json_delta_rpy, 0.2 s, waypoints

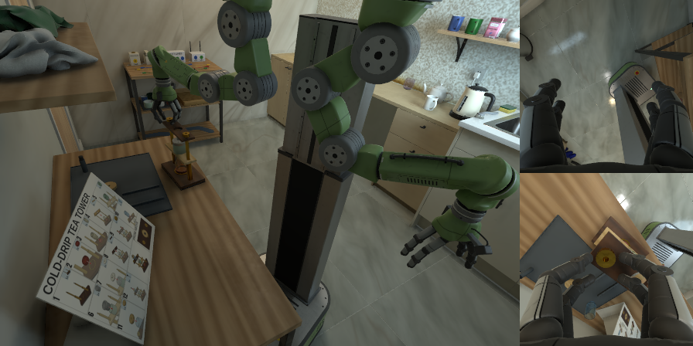R 94 -621 259, 0 0 -100, -50 87 0, 36, tips 18 -27 147, 18 26 147, -18 26 146, -18 -26 147. L 53 463 237, 0 0 -100, 67 -74 0, 126, tips 18 74 147, 18 -74 147, -18 -74 147, -18 74 147. Base. Camera 722 396 791, -65 -51 -57, -65 76 7

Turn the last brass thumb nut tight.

{"right": {"position": {"x": -6.5, "y": 6.2, "z": -0.8}, "rotation": {"roll": 0.1, "pitch": 0.0, "yaw": 29.5}, "thumb": {"thumb_x": 0.0, "thumb_y": -0.2, "thumb_z": 0.0}, "index": {"index_x": 0.0, "index_y": -0.2, "index_z": 0.0}, "middle": {"middle_x": 0.0, "middle_y": 0.3, "middle_z": 0.1}, "ring": {"ring_x": 0.0, "ring_y": 0.1, "ring_z": 0.1}}, "left": {"position": {"x": 0.0, "y": -0.2, "z": 0.1}, "rotation": {"roll": -0.1, "pitch": 0.0, "yaw": 0.0}}, "base": {"forward": -0.1, "left": -0.1, "turn_left": 0.0}}
